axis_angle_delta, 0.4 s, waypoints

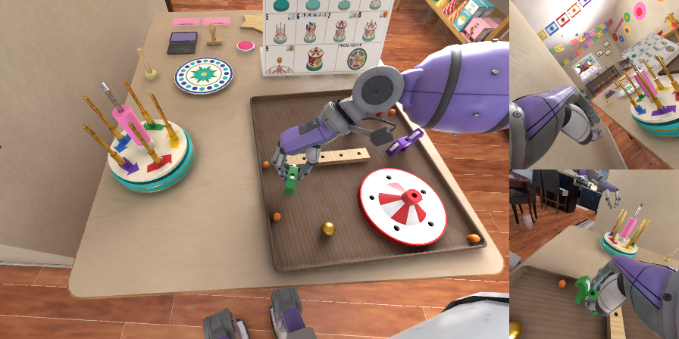R 362 -172 802, -23 10 -97, 39 92 0, 14, tips 16 32 124, 21 63 125, 3 61 125, -12 58 121. L 518 362 909, 43 -24 -87, -76 42 -50, 10, tips 15 -34 125, 21 -60 126, 4 -59 125, -12 -60 122. Base. Head -18 59. Camera 174 -21 1204, 48 -16 -86, -31 -95 0

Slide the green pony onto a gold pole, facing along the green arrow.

right position: 8.7 9.6 9.0; rotation: 0.04 0.00 -1.00 23.9; gripper: 0.0; thumb: -0.1 2.0 -0.7; index: -0.1 -1.2 -0.4; middle: 0.0 -0.7 -0.3; ring: 0.0 -0.2 0.0
left gripper: 1.0; thumb: 0.0 0.0 0.0; index: 0.0 0.0 0.0; middle: 0.0 0.0 0.0; ring: 0.0 0.0 0.0
base: 0.0 0.0 0.0
